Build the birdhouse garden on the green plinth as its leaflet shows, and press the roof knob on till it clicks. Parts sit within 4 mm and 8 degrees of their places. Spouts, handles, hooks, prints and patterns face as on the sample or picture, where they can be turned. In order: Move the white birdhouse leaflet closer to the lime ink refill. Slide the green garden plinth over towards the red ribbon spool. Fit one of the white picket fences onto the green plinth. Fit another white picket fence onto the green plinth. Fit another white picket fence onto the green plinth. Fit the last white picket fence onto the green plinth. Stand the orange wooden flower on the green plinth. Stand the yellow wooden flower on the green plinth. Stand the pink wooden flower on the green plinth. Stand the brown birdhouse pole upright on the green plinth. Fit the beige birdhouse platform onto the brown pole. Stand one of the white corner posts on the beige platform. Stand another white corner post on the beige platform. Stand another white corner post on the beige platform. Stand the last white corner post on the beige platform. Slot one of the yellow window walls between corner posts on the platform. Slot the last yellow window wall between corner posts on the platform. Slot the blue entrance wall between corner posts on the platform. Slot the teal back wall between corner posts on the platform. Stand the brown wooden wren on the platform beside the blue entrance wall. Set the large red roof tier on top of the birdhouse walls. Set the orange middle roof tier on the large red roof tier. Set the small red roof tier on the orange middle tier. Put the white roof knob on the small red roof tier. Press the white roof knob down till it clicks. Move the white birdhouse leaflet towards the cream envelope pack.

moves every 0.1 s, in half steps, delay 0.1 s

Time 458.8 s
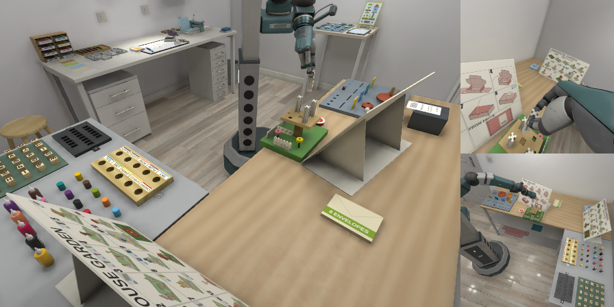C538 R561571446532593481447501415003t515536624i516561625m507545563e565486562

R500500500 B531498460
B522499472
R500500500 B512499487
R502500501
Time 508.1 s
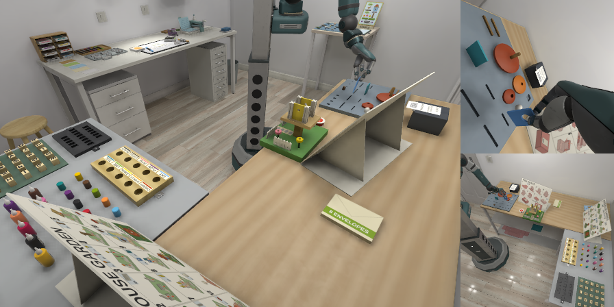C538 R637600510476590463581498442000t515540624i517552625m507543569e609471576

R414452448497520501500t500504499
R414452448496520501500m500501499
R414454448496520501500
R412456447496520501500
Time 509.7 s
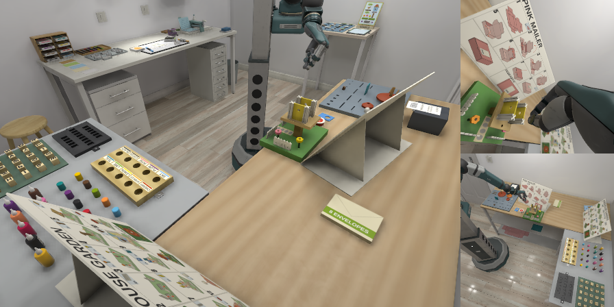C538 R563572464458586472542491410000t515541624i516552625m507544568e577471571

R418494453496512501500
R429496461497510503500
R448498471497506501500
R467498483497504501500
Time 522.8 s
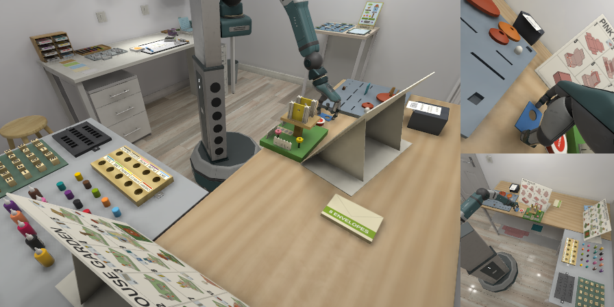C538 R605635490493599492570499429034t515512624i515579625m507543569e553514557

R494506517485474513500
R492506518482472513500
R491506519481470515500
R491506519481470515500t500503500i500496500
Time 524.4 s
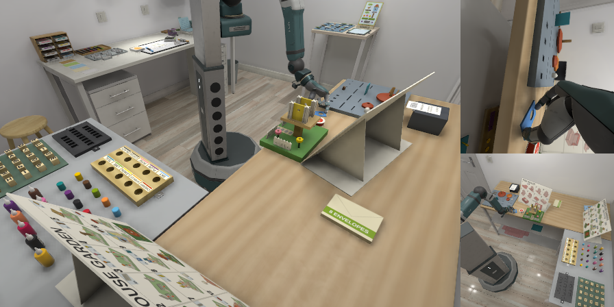C538 R600635500493568427599500490027t514517624i515574625m507543568e556513560

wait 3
Rt501500500i501499500
Rt501495500i500505500m500500503
Rt501490500i500512500m500500505
Rt501488500i500514500m500500506
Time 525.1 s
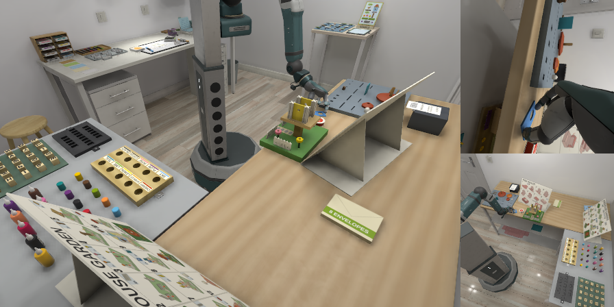C538 R600635500494566426600500491029t514516624i515576625m507543570e556514560

Rt502489500i501513500
Rt501495500i502510500
hold
hold
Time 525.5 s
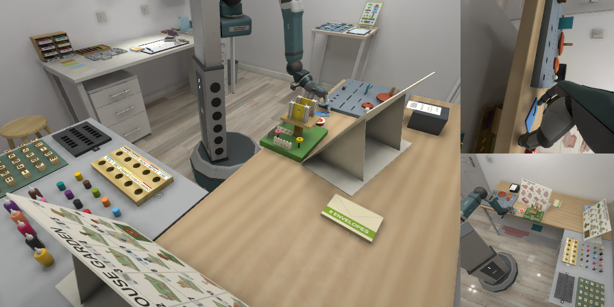C538 R600635500494567426600500491048t515504624i514591625m507543575e556514560

Ri502501500
Rt500501500
Ri503498500
hold
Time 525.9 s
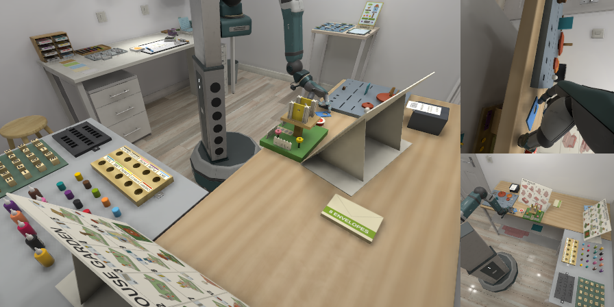C538 R600635500494567426600499491048t515505624i515592625m507543575e556514560

Ri502497500
Ri502496500
Ri502496501
R497496500i502496501
R497484500
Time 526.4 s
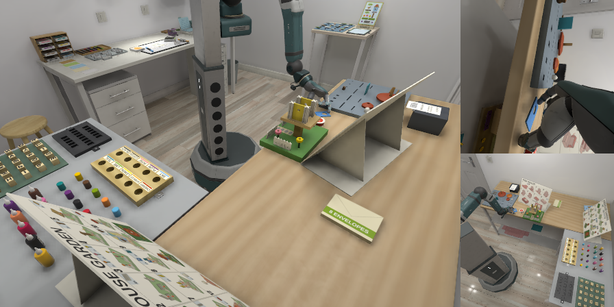C538 R600635500494567426600499491047t515505624i516590625m507543575e556513560

R499474499i501497501
R499472499i499499500
R500480500500500500500i498501500
R500492500
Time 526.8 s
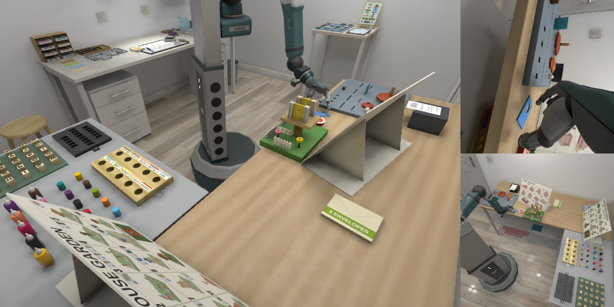C538 R600630500493567426600500491045t515505624i516587626m507543575e556509561

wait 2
R500498500
Rt500498501i500503500
Rt500493501i500508500
Rt500487500i500514499
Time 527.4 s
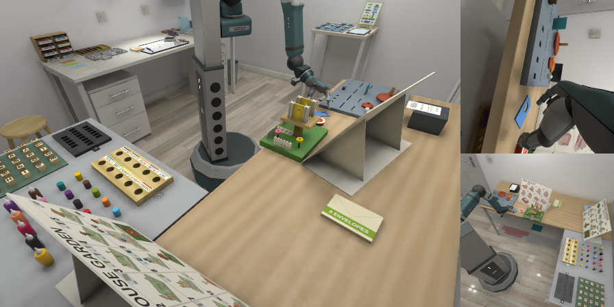C538 R600630500493567426600500491050t515502625i515592626m507543575e556508561

Rt500486498i500514498
Rt500490498
hold
hold
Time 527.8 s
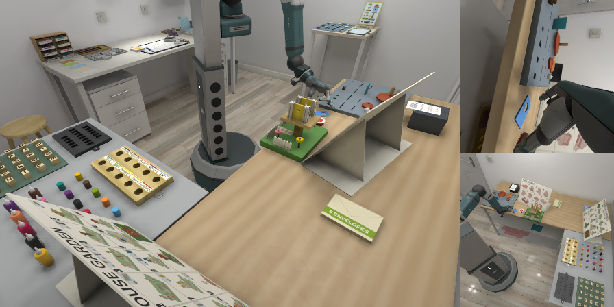C538 R600630500493567426600500491071t515488623i515605624m507543575e556508561

Rt500499500
R500498500t500510501i500495501
R500486500503502497500t500516500i500489501
R501472499507506493500t500512501i500487501
R502474496513512488500t500509500i500487494
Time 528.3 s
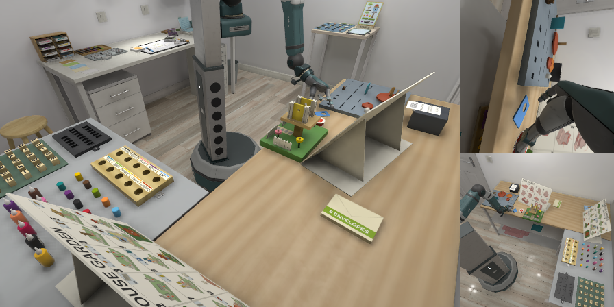C538 R600627500493568427599498489054t515500625i515595625m507543575e555506562

R503482494521518484500t500503499i500487487
R506488495523520481500i500494492
R506490495522522480500t500504494i500496492
R504492496524522478500t500505493i500499497
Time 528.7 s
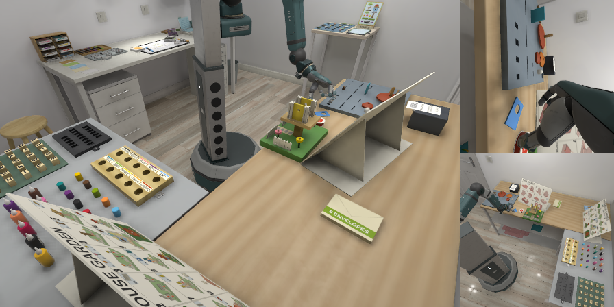C538 R601624500494580440596488474043t515505624i515583615m507543575e554502562

R504492496524522478500t500504492
R506494495522522480500t500504491
R506494495522524480500t500503497i500499500m500500499
R506494495522524480500t500502501i500497499m500500497
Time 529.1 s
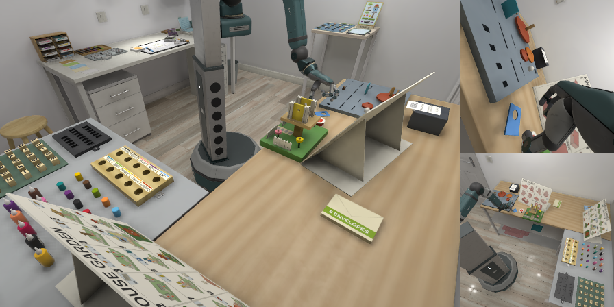C538 R602623499498589455587480455036t515511614i515581612m507543575e553501562

R504496496522524480500t500501498i500500499m499500500
R504496496522524480500t500501496i500501500
R506498495522524480500
R506498495522524480500
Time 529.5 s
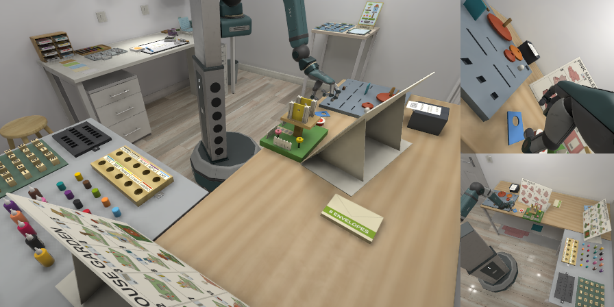C538 R604623499505595470574476437035t515512611i515581612m506543574e552500561

R504500496521524481500
R504500496521524481500
R504502496521524481500
R503502494521526481500
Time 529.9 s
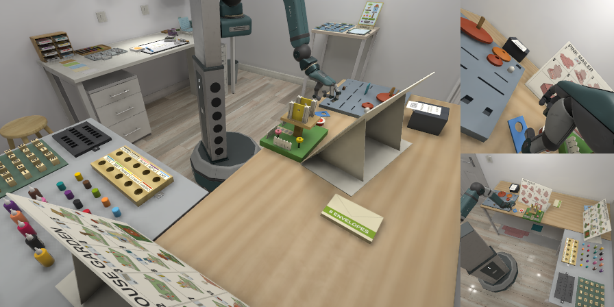C538 R605623498515598484558478422035t515512611i515581612m506543574e551501561

R503502494519526480500
R503504494519526480500
R503506494521526481500
R500506494521526481500
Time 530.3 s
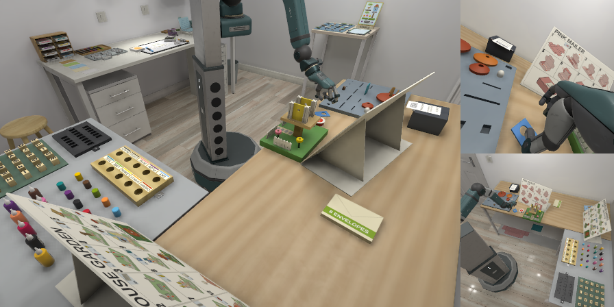C538 R606624497527596494539484409035t515512611i515581612m506543574e551502560

R500506494521526481500
R500506494519526482500
R502508493519526482500
R499516493518524484500
